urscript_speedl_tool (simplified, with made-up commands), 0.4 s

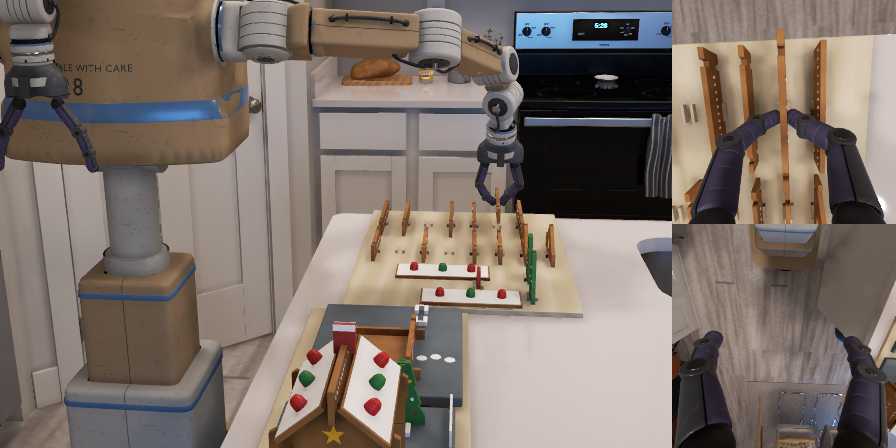R -440 314 1311, 0 100 0, 99 0 -13, 126, tips 0 -74 146, 0 74 147. L 330 533 1819, 4 95 31, 99 0 -14, 2, tips 0 9 146, 0 -9 146. Base. Camera 604, -1 30 95, 100 2 0

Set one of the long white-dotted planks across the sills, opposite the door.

right: speedl(in_tool([0.001, 0.001, 0.000, 0.00, 0.00, 0.00]), a=5)
right: rq_move(0)
right: set_thumb([0.000, 0.000, 0.000])
right: set_index([0.000, 0.000, 0.000])
left: speedl(in_tool([-0.056, -0.026, -0.067, -0.11, 0.00, 0.34]), a=5)
left: rq_move(255)
left: set_thumb([0.000, 0.000, 0.000])
left: set_index([0.000, 0.000, 0.000])
set_base([0.000, 0.000, 0.000])
